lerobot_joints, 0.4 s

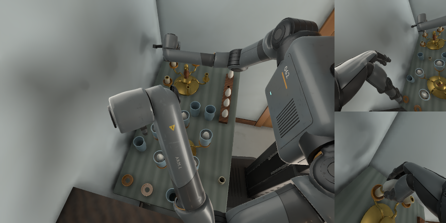R joints 14 29 6 72 -11 -90 88, 505 -582 180, 0 -1 -100, -13 -99 1, 26, tips 15 25 124, 25 68 125, 6 66 124, -13 42 57. L joints 54 35 -22 114 65 -96 12, 559 49 524, 0 -1 -100, -62 78 -1, 96, tips 17 13 122, 29 -106 123, 6 -107 125, -13 -40 67. Torso joints 849. Base. Camera 394 319 1018, 12 -51 -86, -99 -9 -8
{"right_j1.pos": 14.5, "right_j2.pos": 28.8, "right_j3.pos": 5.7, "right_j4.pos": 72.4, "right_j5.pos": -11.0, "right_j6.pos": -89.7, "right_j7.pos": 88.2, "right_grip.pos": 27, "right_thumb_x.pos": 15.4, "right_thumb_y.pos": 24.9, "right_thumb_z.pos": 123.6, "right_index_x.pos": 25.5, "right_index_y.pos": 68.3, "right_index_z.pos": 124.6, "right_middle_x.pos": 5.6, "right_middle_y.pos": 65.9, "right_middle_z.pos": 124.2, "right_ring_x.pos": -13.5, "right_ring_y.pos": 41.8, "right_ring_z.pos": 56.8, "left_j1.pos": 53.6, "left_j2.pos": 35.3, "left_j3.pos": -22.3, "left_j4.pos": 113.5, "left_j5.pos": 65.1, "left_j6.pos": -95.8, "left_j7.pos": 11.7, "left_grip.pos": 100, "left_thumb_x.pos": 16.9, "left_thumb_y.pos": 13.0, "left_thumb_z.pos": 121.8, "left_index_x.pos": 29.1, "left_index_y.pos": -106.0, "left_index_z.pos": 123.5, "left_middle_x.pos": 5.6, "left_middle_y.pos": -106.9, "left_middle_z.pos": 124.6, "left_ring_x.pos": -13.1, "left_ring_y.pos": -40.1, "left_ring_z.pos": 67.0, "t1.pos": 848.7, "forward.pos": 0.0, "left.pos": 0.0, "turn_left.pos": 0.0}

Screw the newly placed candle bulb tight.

{"right_j1.pos": 13.6, "right_j2.pos": 29.3, "right_j3.pos": 5.8, "right_j4.pos": 73.7, "right_j5.pos": -9.8, "right_j6.pos": -88.6, "right_j7.pos": 85.2, "right_grip.pos": 28, "right_thumb_x.pos": 15.7, "right_thumb_y.pos": 23.5, "right_thumb_z.pos": 123.6, "right_index_x.pos": 25.5, "right_index_y.pos": 69.3, "right_index_z.pos": 124.6, "right_middle_x.pos": 5.6, "right_middle_y.pos": 66.8, "right_middle_z.pos": 124.2, "right_ring_x.pos": -13.5, "right_ring_y.pos": 41.0, "right_ring_z.pos": 56.8, "left_j1.pos": 53.6, "left_j2.pos": 35.3, "left_j3.pos": -22.3, "left_j4.pos": 113.5, "left_j5.pos": 65.1, "left_j6.pos": -95.8, "left_j7.pos": 11.8, "left_grip.pos": 100, "left_thumb_x.pos": 16.9, "left_thumb_y.pos": 12.7, "left_thumb_z.pos": 122.0, "left_index_x.pos": 29.1, "left_index_y.pos": -106.0, "left_index_z.pos": 123.5, "left_middle_x.pos": 5.6, "left_middle_y.pos": -106.9, "left_middle_z.pos": 124.6, "left_ring_x.pos": -12.9, "left_ring_y.pos": -40.2, "left_ring_z.pos": 66.9, "t1.pos": 848.8, "forward.pos": 0.0, "left.pos": 0.0, "turn_left.pos": 0.0}
